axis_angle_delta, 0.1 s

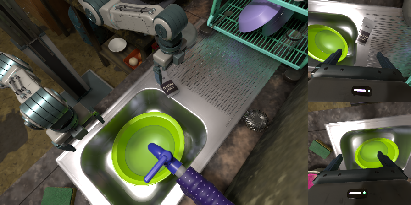R 674 -116 1058, 0 0 -100, 0 100 0, 110. L 724 241 1056, 0 0 -100, 0 100 0, 110. Camera 969 -55 1593, -34 27 -90, 74 66 -8

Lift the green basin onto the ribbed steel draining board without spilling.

right position: 0.1 -0.1 0.0; rotation: 0.74 -0.67 0.03 0.3; gripper: 9.5
left position: 0.0 0.0 0.0; rotation: -0.17 -0.98 0.04 0.2; gripper: 9.5
